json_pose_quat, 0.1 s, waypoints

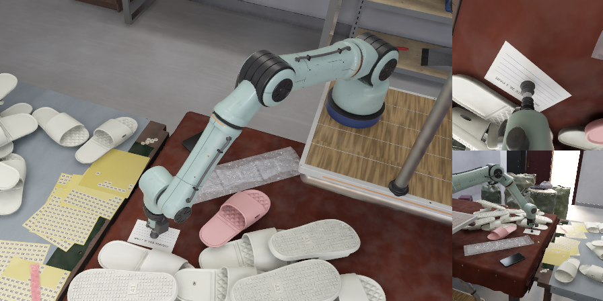R 688 480 46, 7 12 -99, -53 -84 -14, 0. Camera 324 1075 1104, 20 -67 -72, -94 -34 6
{"arm": {"position": [0.688, 0.480, 0.046], "rotation": [0.066, -0.959, 0.276, -0.020], "gripper": 0.000}}

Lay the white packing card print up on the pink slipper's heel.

{"arm": {"rotation": [0.067, -0.959, 0.275, -0.022]}}
